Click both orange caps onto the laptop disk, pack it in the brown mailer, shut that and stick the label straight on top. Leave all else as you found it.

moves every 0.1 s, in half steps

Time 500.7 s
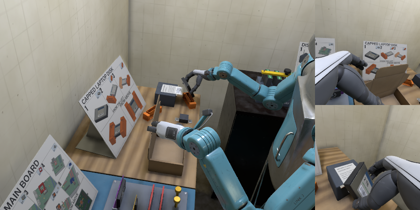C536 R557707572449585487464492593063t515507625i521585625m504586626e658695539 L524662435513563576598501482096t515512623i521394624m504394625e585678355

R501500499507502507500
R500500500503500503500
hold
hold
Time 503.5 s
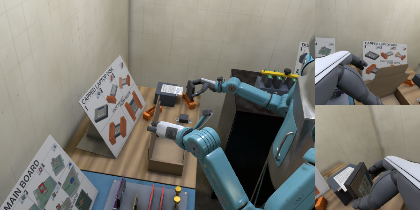C536 R562715574416548475472500596063t515507625i521585625m504586626e675699531 L524662435513563576598501482096t515512623i521394624m504394625e585678355

R501512501500500503500
R500514500501500501500
R501518499504500501500
R501522499504500498500
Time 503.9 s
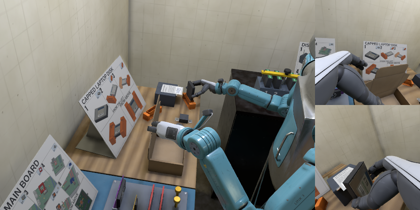C536 R562716575414545476472498596063t518507625i521585625m504586626e675699531 L524662434513563576598501482096t515512623i521394624m504394625e585678355

R501526499504500498500
R501528499
R501528499
R501526499500500494500
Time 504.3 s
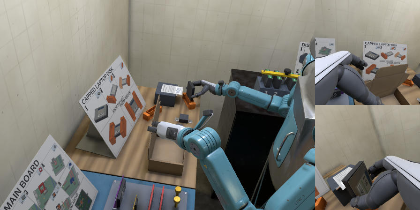C536 R562717575414545477472495596063t521507625i522585625m505585625e675699531 L524662434513563576598501482096t515512623i521394624m504394625e585678355

hold
R500516497495500493500
R500504497493502493500
R500494497491502495500
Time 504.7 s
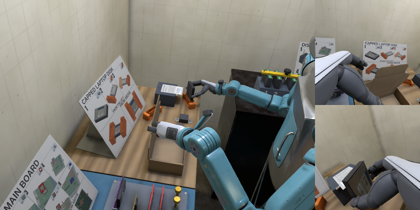C536 R562717575414546476472497596063t519507625i522585625m505585626e675699531 L524662435513563576598501482096t515512623i521394624m504394625e585678355

R501486499493500496500t500539492i499473496m500486497e502496510
R500482500e502494513
R499480501e500496508
Rt504540492
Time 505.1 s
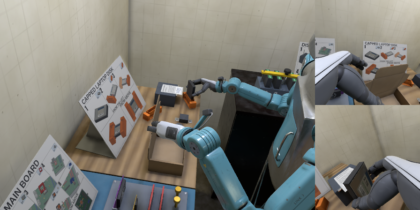C536 R562714574415547475472501596063t516507625i522585625m504586625e676699532 L524662435513563576598501482096t515512623i521394624m504394625e585678355

hold
hold
R500488500503496494500t505540492
R500474500505490486500
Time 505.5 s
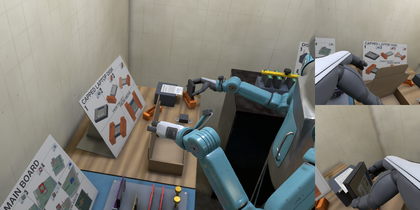C536 R562713575416548474471501596063t518507625i522585625m504585625e676698534 L524662435513563576598501482096t515512623i521394624m504394625e585678355

R497452500508482480500
R494438497510478474500
R494430495512478473500
R493428490515478473500
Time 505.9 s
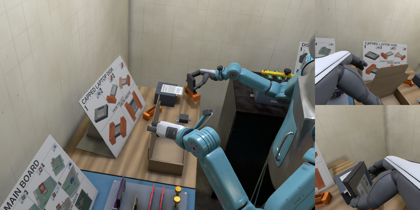C536 R562703574428562468459500591063t520507625i522585625m504585625e674690548 L524662435513563576598501482096t515512623i521394624m504394625e585678355

R491436486516478474500
R491452483516478474500
R491472481516478474500
R491484478517478475500
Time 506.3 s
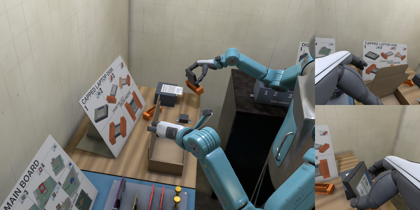C536 R560692570450580466444500583063t520507625i522585625m504585625e667680559 L524662435513563576598501482096t515512623i521394624m504394625e585678355

R489492474517478475500
R488494469519476477500
R487496467520476478500
R487496467522478479500
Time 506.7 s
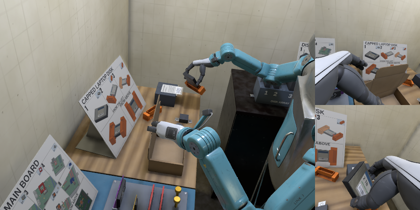C536 R559691565468590470432500573063t520507625i522585625m504585625e659675563 L524662435513563576598501482096t515512623i521394624m504394625e585678355

R487496464522478479500
R486496462522478479500
R486496462523478481500
R487498461523478484500
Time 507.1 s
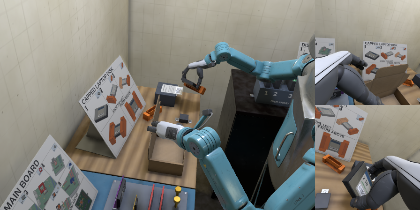C536 R557691557489598485420500560063t520507625i522585625m504585625e649672562 L524662435513563576598501482096t515512623i521394624m504394625e585678355

R489502459525478485500
R489506459525478485500
R487516461526478486500
R489528462526478486500
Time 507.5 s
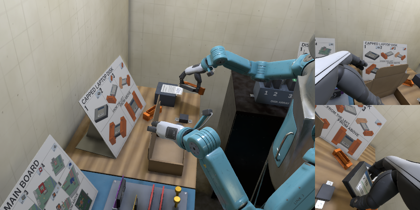C536 R555693549501600503411500546063t521507625i522585625m504585625e641671560 L524662435513563576598501482096t515512623i521394624m504394625e585678355

R492542462528478488500
R492552462529478489500
R492564465529478489500
R492574465528478490500
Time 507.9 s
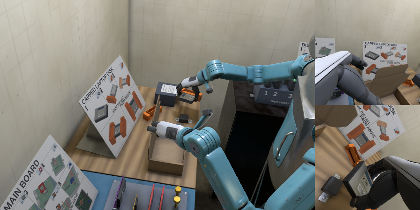C536 R553702543507597522405500533063t521507625i522585625m504585625e636674555 L524662435513563576598501482096t515512623i521394624m504394625e585678355

R492582465528478493500
R493584466528478493500e492522473
R496572475521484495500e495516479
R499552486511492500500
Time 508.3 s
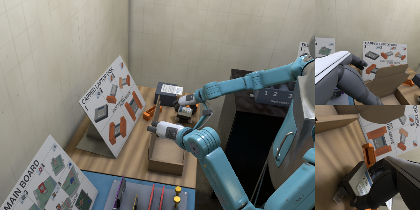C536 R551721536508590544401500516063t521507625i522585625m504585625e634678549 L524662435513563576598501482096t515512623i521394624m504394625e585678355

R500530494504496501500
R500514497
R500506500
hold
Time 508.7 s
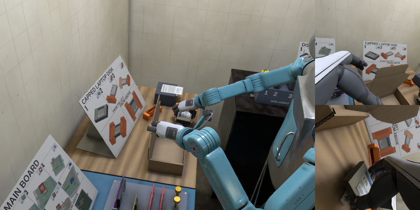C536 R551725536506589546401499515063t521507625i522585625m504585625e635680548 L524662435513563576598501482096t515512623i521394624m504394625e585678355

R500500500
hold
Rt501531496i499480498m500491499
Rt500511500i499493500m500497500
Rt500499500i500501500m500501500
Rt500499500m500501500
Rt500499500i501502500m500502500
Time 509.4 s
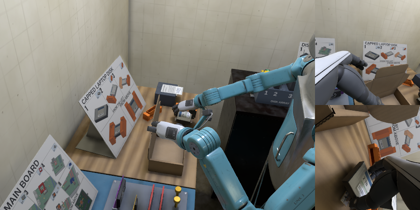C536 R551725536506589546401500515067t521504625i521587625m504586625e635680548 L524662435513563576598501482096t515512623i521394624m504394625e585678355

Rt500499500i500502500m500502500
Rt499495500i500505500m500506500
Rt497491500i500510500m500510500
Rt496494500i500507500m500508500
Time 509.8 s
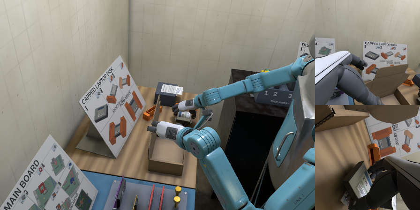C536 R551725536506589546401500515078t520499625i522593626m504592626e635680548 L524662435513563576598501482096t515512623i521394624m504394625e585678355

Rt496498500
hold
Rt498501500
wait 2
R500500500499500499500
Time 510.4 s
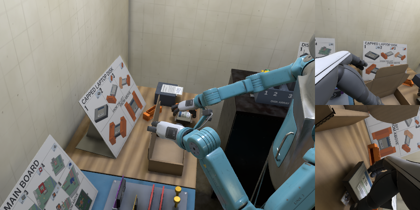C536 R551725536506589546401500515084t516497625i522596626m504597626e635680548 L524662435513563576598501482096t515512623i521394624m504394625e585678355

R501500501490500502500
R500500503480500504500
R502500504472500504500
R500498506466500504500
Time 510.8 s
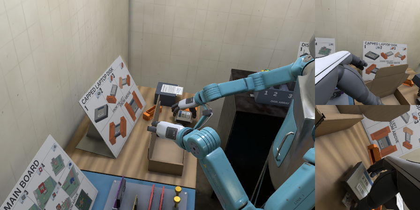C536 R551725536504595531401500515084t516497625i522596626m504597626e638679550 L524662435513563576598501482096t515512623i521394624m504394625e585678355

R502498507463500504500
R502498507463500504500
R500498506465500506500
R502500504465500506500
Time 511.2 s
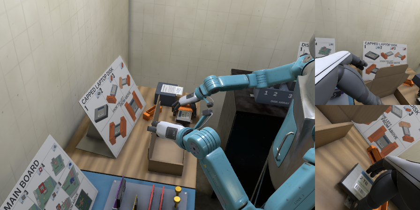C536 R551725536501600505401500515084t516497625i522596626m504597626e643678555 L524662435513563576598501482096t515512623i521394624m504394625e585678355

R503502506465500506500
R502500507465500506500
R500500506465500506500
R502502507465500506500
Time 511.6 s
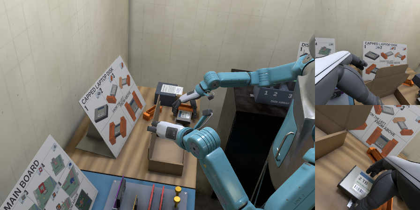C536 R551725536497598479401500514084t516497625i522596626m504597626e648677558 L524662435513563576598501482096t515512623i521394624m504394625e585678355

R502502507463500504500
R500502506465500506500
R499500504470500505500
R500500503477500504500
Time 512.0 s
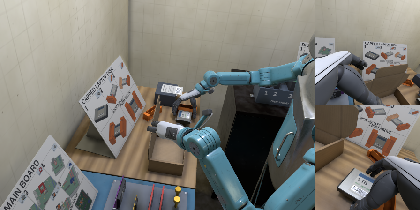C536 R551725536494591459401500514084t516497625i522596626m504597626e651677559 L524662435513563576598501482096t515512623i521394624m504394625e585678355

R501502501487500502500
hold
hold
hold
R501500496499508499500t500504500i499496500m500495500
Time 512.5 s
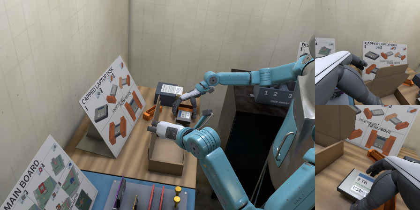C536 R552725536493588454401500515084t516497625i522596626m504597626e651678558 L524662435513563576598501482096t515512623i521394624m504394625e585678355

R503498491499512499500e509498505
R501498493500510500500i500496500
Rt499503500i500496500m500495500
Rt499503500i500496500m500495500
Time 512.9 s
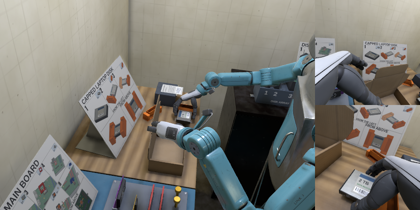C536 R552725535490588454402500521075t515501625i521591626m504591626e652678559 L524662435513563576598501482096t515512623i521394624m504394625e585678355

Ri500496500m500495500
Rt500503500i500496500m500500499
Ri500496500m500501500
Rt500503500i500496500
Rt500505500i500496500m500497500
